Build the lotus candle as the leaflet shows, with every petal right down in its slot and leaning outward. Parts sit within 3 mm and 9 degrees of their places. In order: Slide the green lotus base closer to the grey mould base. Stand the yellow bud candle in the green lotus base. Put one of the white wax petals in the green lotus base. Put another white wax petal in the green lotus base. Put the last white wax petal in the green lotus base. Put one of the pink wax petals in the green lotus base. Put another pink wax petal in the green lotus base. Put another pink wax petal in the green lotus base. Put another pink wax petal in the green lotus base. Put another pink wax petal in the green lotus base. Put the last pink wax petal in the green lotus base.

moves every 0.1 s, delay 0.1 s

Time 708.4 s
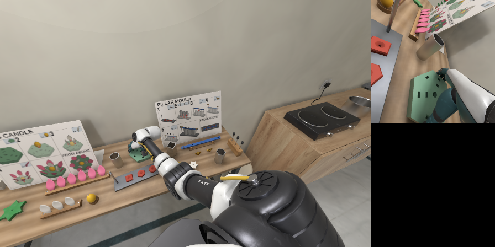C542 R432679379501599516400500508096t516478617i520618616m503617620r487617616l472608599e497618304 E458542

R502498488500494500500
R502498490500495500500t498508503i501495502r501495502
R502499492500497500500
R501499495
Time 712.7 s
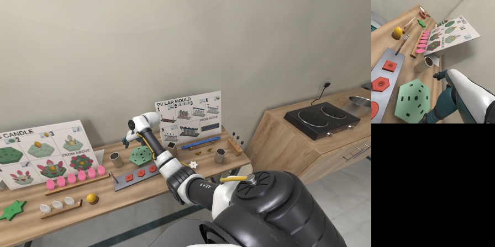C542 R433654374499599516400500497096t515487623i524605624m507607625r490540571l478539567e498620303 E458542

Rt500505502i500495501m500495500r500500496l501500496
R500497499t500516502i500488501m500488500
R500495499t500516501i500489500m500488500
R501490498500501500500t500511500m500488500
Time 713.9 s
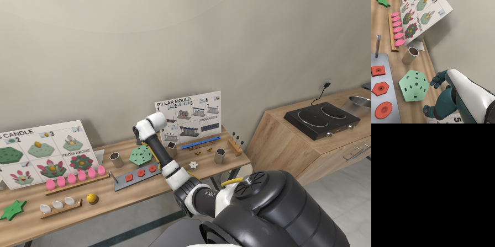C542 R450647373506600507418501557051t515511624i524578625m506578625r490540566l479539560e506628294 E458542

R531493499497534501500t500507500i500498500m500498500
R531493498497534502500t500503500i500501500m500502500r500500501
R531492498498533502500t500504500i500499500m500499500r500501500
R529493498498531502500t500501500i500501500m500501500l500500501
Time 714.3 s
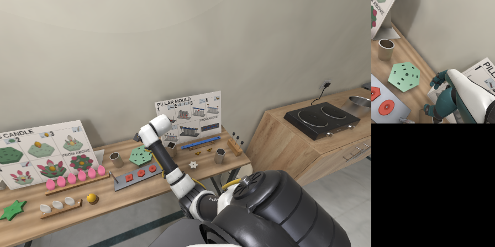C542 R464644373504600500455502589045t515516624i524576625m506576625r490540566l479539559e510630290 E458542

R524494499498526502500
R517496499499519501500
R510496499500512500500
R504497498
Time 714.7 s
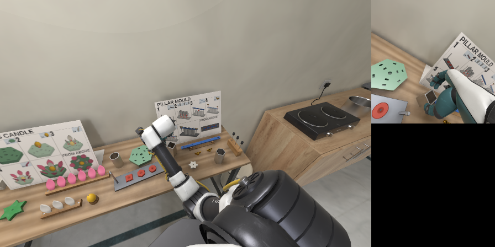C542 R473643372500600497488503599045t515517624i524577625m506577625r490541566l478539560e512631289 E458542

hold
R500499499
R500499499500500500500
hold
hold
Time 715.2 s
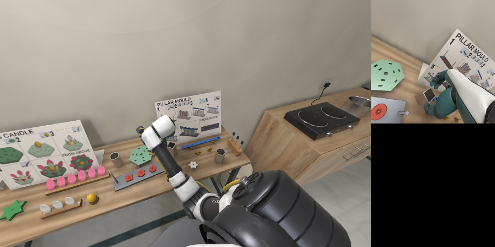C542 R473642372500600497490503599045t515517624i524577625m506577625r490541566l478539560e512631289 E458542

B500502506
B499505518
B498509532
B497513544
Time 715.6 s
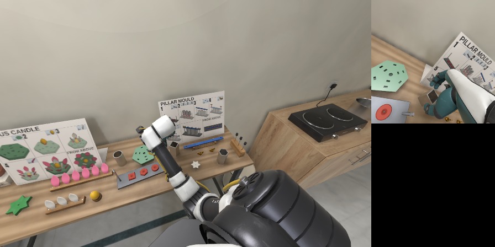C543 R473643372500600497490503599045t515517624i524577625m506577625r490541566l478539560e511631288 E458542

B497517554
B496520564
B496521570
B496521572
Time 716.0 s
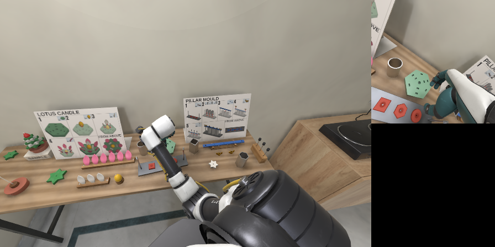C542 R473642372500600497490503599045t515517624i524577625m506577625r490541566l478539560e512631289 E458542

B495522573
B495522573
B496520566
B496517559
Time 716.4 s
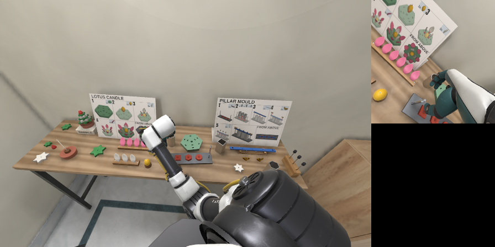C542 R474642372500600497490503599045t515517624i524577625m506577625r490541566l478539560e513631289 E458542

B497515550
B498511538
B498508526
B499504512
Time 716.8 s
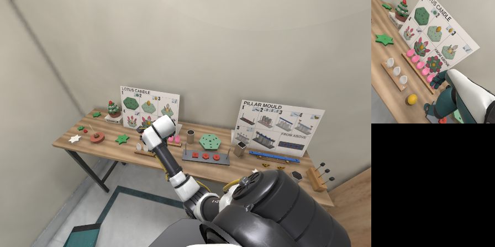C542 R474643373500600497490503599045t515517624i524577625m506577625r490541566l478539560e513631290 E458542

hold
hold
hold
hold
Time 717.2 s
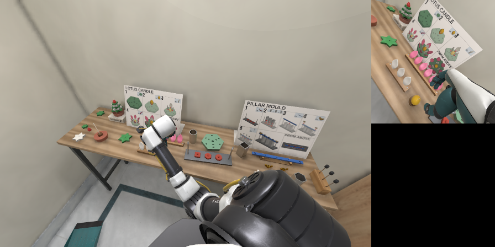C542 R473643372500600497490503599045t515517624i524577625m506577625r490541566l478539560e512631289 E458542

hold
R500505498
R501514499
R501523499
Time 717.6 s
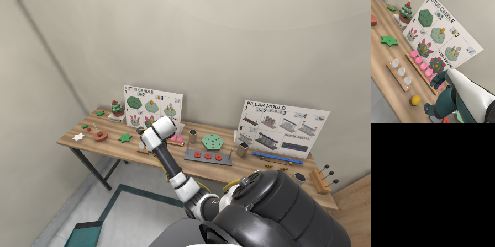C542 R474646372500600497490503599045t515517624i524577625m506577625r490541566l478539560e513632288 E458542

R501528499
R500522499500501500500
R500513499
hold
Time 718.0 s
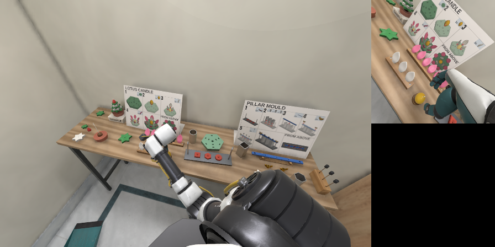C542 R474655372500600497491503600045t515517624i524577625m506577625r490541566l478539560e515633286 E458542

hold
hold
R499504500
R498510501
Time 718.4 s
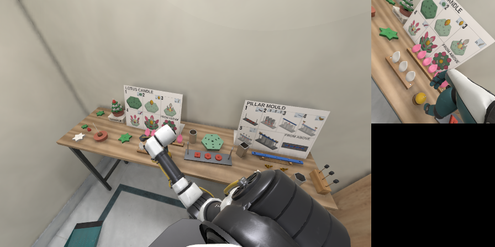C542 R474656373500600497491503600045t515517624i524577625m506577625r490541566l478539560e516633285 E458542

R499518500
R499523499
R499525498
R499521498
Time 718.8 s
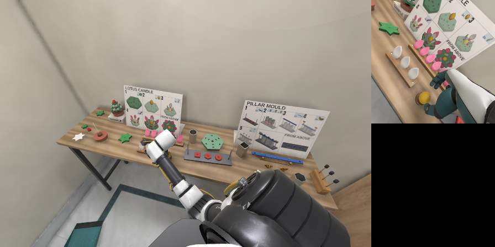C542 R473666373500600496491504600045t515517624i524577625m506577625r490541566l478539560e517634284 E458542

R500516498
R500511498
R500506498
R500502498
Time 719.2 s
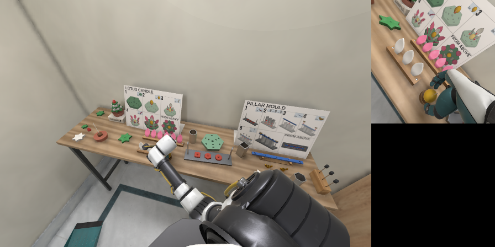C542 R473671373500600497491503600045t515517624i524577625m506577625r490541566l478539560e517634282 E458542

hold
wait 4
Rt500505500i500495500m500495500
R500498500
Rt500505500m500495500
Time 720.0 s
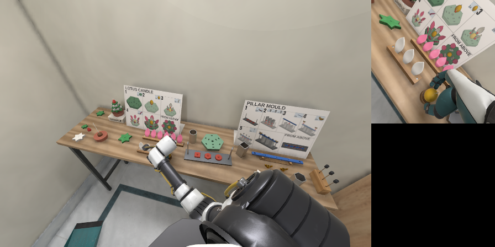C542 R473672373500600497491503600038t515520624i524573625m506573625r490541566l478539560e518634282 E458542

Rt500504500i500496500m500495500
Rt500504500i500496500m500495500
Rt500504500i500496500m500495500
Rt500505500i500496500m500495500
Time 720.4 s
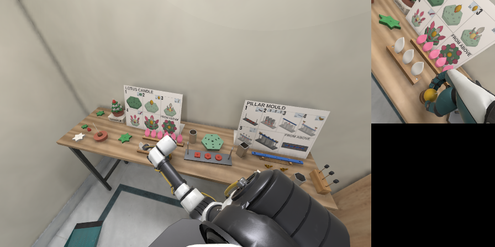C542 R473672373500600497491503600029t515524625i524569625m506568625r490541566l478539560e518634282 E458542

R499499499t500499500i500496500m500501500
Ri500496500
Rt500505499i500499500m500497499
Rt501511498i500499500m500494499r500500499l501500498
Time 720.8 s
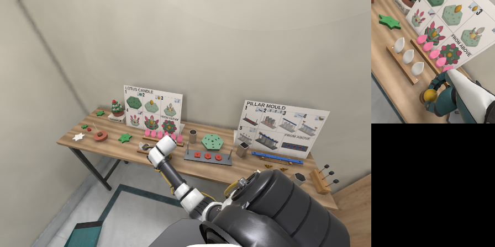C542 R473672373500600497491503600029t515523625i524566626m506568625r490541566l478539560e517634282 E458542

Ri500499499m500495499r500500497
Rt501510498i499498499l501500497
Ri499497499m500495498r500500497
Rt500510498r500500497l501500497
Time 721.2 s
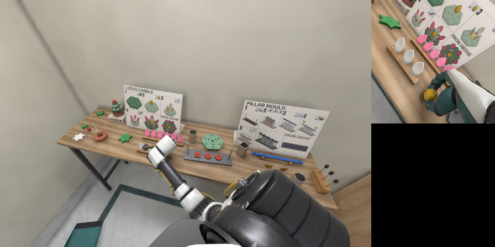C542 R473672373500600497491503600027t516525625i523566625m507568626r490541562l479539557e517634282 E458542

hold
Rr500500497l500500498
R499499500l500500498
hold
Rr500501497l500501498
hold
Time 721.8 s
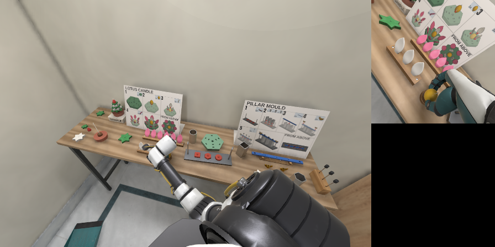C542 R473672373500600497491503600027t515525625i523566625m507568625r490540559l479540553e517634283 E458542

hold
R500498499r500501499l500501499
R500495499
R500490499
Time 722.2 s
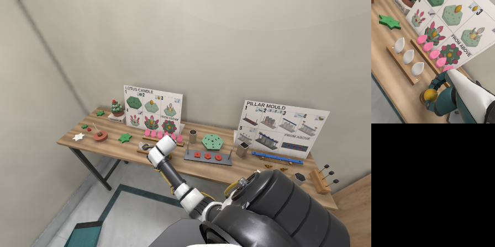C542 R473671373500600497491503600026t515525625i523566625m507568625r490542557l478541551e517634282 E458542

R499483499m499494498r499501499l500501499
R499473499
R500462498
R506451494500502500500
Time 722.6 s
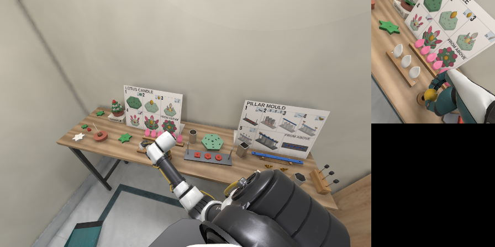C542 R473661373500600497491503600026t515525625i523566625m506568625r490543556l478542551e516634284 E458542

R514447486500506500500i500496499r500501500
R528458473500511499500t501511497m500493498
R540473464499515499500t501513497i500495499
R551488469499518500500
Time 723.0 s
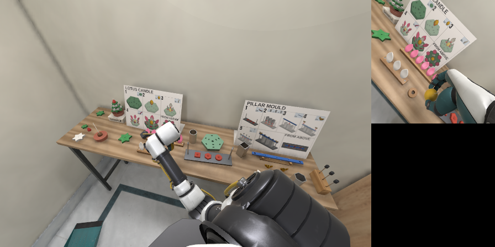C542 R484644363500600497505503600026t515526624i524566625m506568626r490543556l478542551e519635281 E458542

R559495482500520500500t500512497
R560499503500519499500
R556499522499516499500
R551499537499514499500
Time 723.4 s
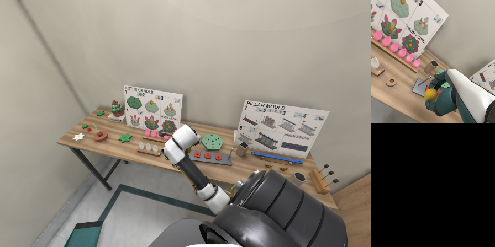C542 R508643364499600497531503595025t515526624i524566625m506568626r490543556l478542551e547632288 E458542

R546499544500512499500
R542499547500510500500
R541498547500510500500
R541503547501510500500
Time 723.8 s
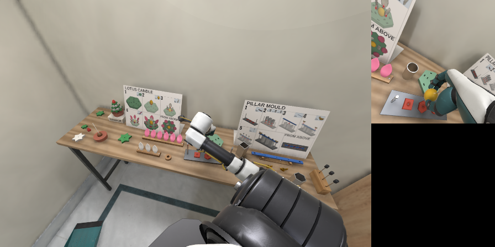C542 R527643383498600497546504588025t515526624i524566625m506568626r490543556l478542551e571613305 E458542

R540510546501509500500
R533520538501507499500
R523528527501505499500
R511528513
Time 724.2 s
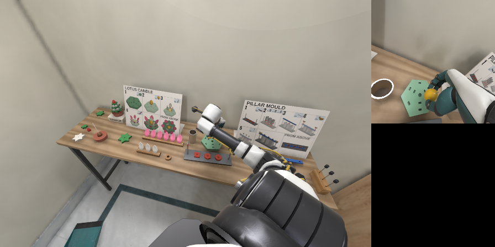C542 R542651399498600497556504583025t515526624i524566625m506568626r490543556l478542551e570609310 E458542

R503520504501501500500
R499509500
hold
hold
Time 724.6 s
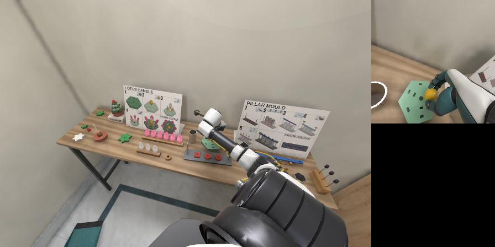C542 R543657401498600498557503582025t515526624i524566625m506568626r490543556l478542551e568612309 E458542

R498503499501500499500
R496507499t501511498i498495499m500492497
R496511498501500499500
R498513499
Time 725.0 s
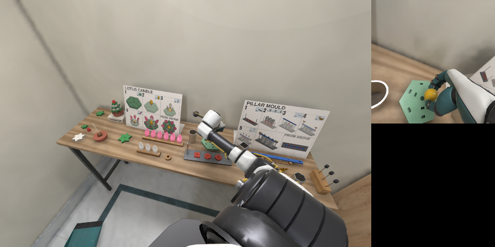C542 R542660401499600499557502582026t515526625i523566625m506567625r490543556l478542551e565615308 E458542

R499514499
R499511499
R499506499
R499502499
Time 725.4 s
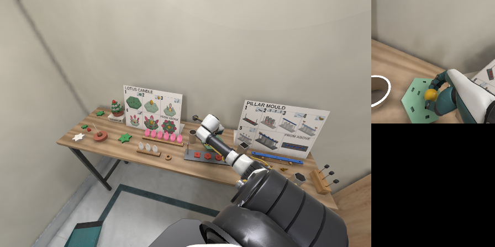C542 R542665401499600499557501582026t515526625i523566625m506567625r490543556l478542551e562617306 E458542

hold
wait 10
R501498500
R503499500
R503500499
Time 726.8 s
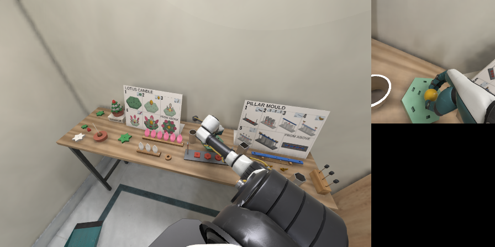C542 R542666401499600499557501582026t515526625i523566625m506567625r490543556l478542551e563617306 E458542

R501501499
R500501499
R499501499
R499500499
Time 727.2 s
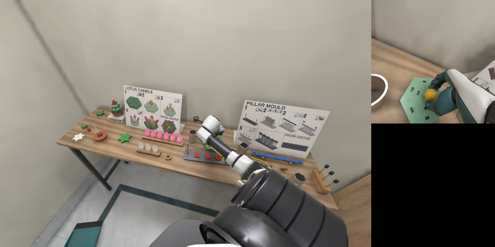C542 R543667401499600499557501582026t515526625i523566625m506567625r490543556l478542551e563617306 E458542

R499500499
R499501499
R499502499
R499503499
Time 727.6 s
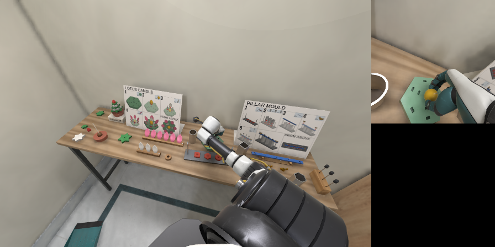C542 R543668401499600499557501582026t515526625i523566625m506567625r490543556l478542551e562617306 E458542

R500503499
R500502499
hold
R499499499t500512497
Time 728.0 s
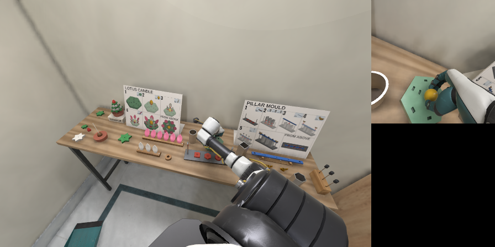C542 R543669401499600499557501582026t515525625i523566625m506567625r490543556l478542551e562618306 E458542

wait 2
Rt500506499i500498499m500496499
R499498499t501500500i500499500m500499500
Rt500498500i500502500m500502500
Rt500496500i500504500m500504500
Rt500492500i500510500m500509500r500499502l500499501
Rr500500504l501497503
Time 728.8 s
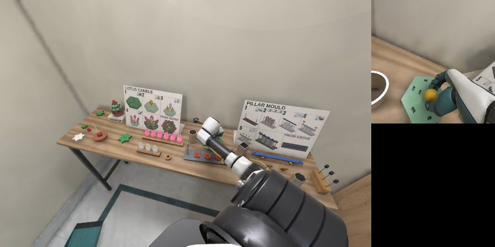C542 R543669401499600499557501582032t515522625i523569625m506570625r490543556l478542551e562618306 E458542

Rt500496500i500505500m500504500r500499504l500499504
Rr500497504l501499503
R500497500t500507499i500498500m500498499r500498506l501499506
R500495500t500511499i500496500m500496499r500499504l501499504
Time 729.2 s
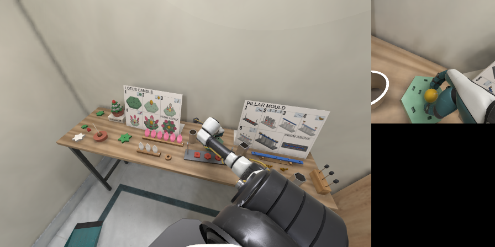C542 R543669401499600499557501582044t515517625i523576625m506576626r490541561l478540555e562618306 E458542

R499491500t500503500i500499500m500499500r500500504l500500504
R499486500t500505499i500497499m500497499r500500501l500500501
R500477500t500496500i501500500m500499500r500500501l500500501
R500467500
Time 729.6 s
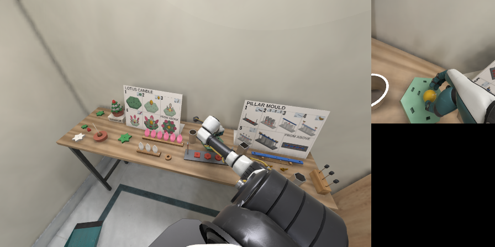C542 R543665401499600499557501582033t515525624i523572625m506573625r490540565l478539559e564616307 E458542

R490458500499499500500
R474453498499497501500
R457458495499495501500
R443473492498494501500
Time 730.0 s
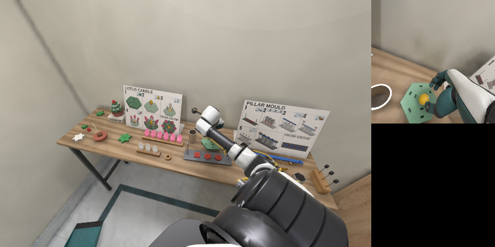C542 R536648401498600499555502584037t515521624i524573625m506573625r490540566l478539559e561613311 E458542

R434486491497494501500
R433494490498494500500
R432498490498493500500
R433499489498493501500
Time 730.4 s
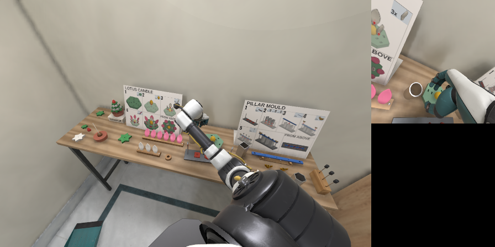C542 R510643397498600495547505588037t515521624i524573625m506573625r490540566l478539559e532622311 E458542

R435499489498493501500
R435499489498493501500
R433499489498493501500
R433499489499494501500
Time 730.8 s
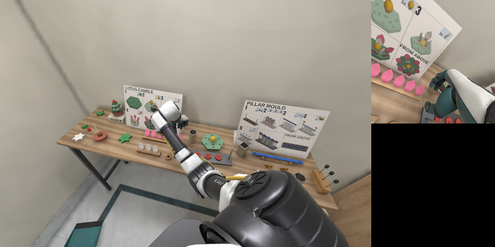C542 R482643393497600491537509592037t515521624i524573625m506573625r490540566l478539559e507621307 E458542

R433502489499494501500
R436507488498494501500
R444518487498494501500
R456532486499495501500
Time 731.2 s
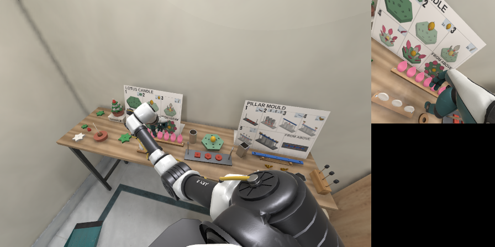C542 R454646389497599488529512595037t515521624i524573625m506573625r490540566l478539559e489613304 E458542

R472538488500497501500
R487537491
R497528494
R500520495
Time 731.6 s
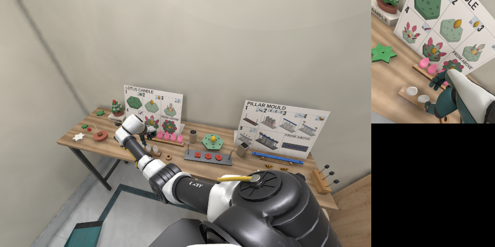C542 R443661385498599487525513596037t515521624i524573625m506573625r490540566l478539559e486613301 E458542

R500511497
R500505497
R500501498
hold
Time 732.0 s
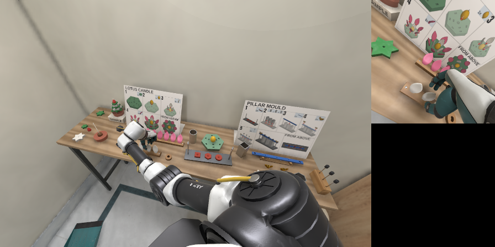C542 R443666384497599487525513596037t515521624i524573625m506573625r490540566l478539559e486614300 E458542

hold
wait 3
R501498498
hold
hold
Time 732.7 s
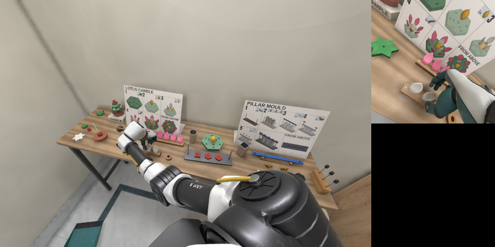C542 R443666384497599488525513596037t515521624i524573625m506573625r490540566l478539559e486614300 E458542

hold
Rt500504500i499495500m500496500
R501498498
Rt500504500i500495500m500496500
Rt500504500i500495500m500496500
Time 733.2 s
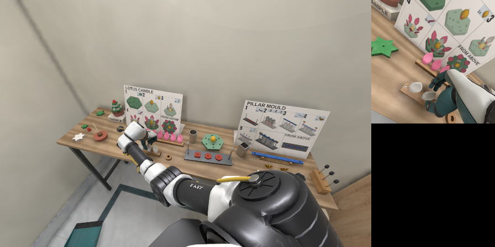C542 R444666384497599488525513596029t515524624i523568625m506569625r490540566l478539559e486614300 E458542

Ri500495500m500496500
Rt500503500i500495500m500496500
Rt500504500i500495500m500496500
Ri500495500m501496500
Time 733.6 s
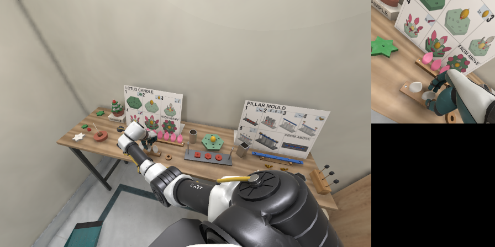C542 R444666384497599488525513596020t515528624i524562626m506564625r490540566l478539559e486614300 E458542

Rt500504500i500495500m501496500
Rt500504500i500494500m500496500
Rt500504500i500494500m500496500
Rt500504500i500494500m500496500
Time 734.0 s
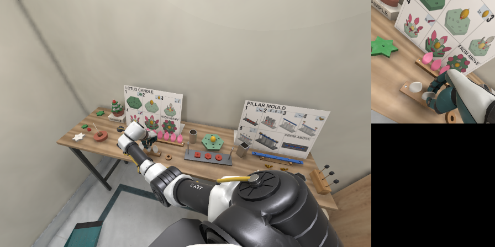C542 R444666384497599488525513596009t516533624i524555626m506559625r490540566l478539559e486614300 E458542

Rt499504500i500495499m500496500
Rt499504500i500497499m500496500
Rt500499500i500499499m500495500
Rm500495500
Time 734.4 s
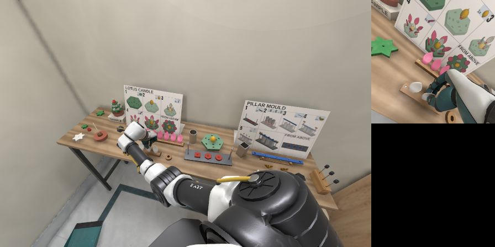C542 R444666384497599488525513596003t515535625i524553626m507554625r490540566l478539559e486614300 E458542

Rt501505498i499497499m500499499
Rt501512497i498494499m499498498r500500498l501500498
Rt501513496i498494498m499497497r500500497
Ri498493498l501501497
